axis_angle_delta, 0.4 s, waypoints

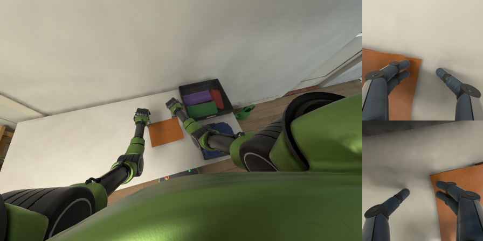R 610 -87 30, -7 -1 -100, -99 8 7, 52, tips 0 -35 145, 12 34 147, -12 34 147. L 587 134 30, -7 0 -100, 99 10 -7, 52, tips 0 36 146, 12 -34 147, -12 -34 147. Base. Camera 95 -16 955, 42 -12 -90, -26 -97 0

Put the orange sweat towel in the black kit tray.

right position: -2.3 0.2 2.6; rotation: 0.17 -0.61 0.77 2.4; gripper: 5.2; thumb: 0.0 -0.1 0.0; index: 0.0 0.0 -0.1; middle: 0.0 0.0 0.0
left position: -1.9 -0.3 2.5; rotation: -0.04 -0.61 -0.79 1.9; gripper: 5.3; thumb: 0.0 0.0 0.0; index: 0.0 0.0 0.0; middle: 0.0 0.0 0.0
base: 0.0 0.0 0.0
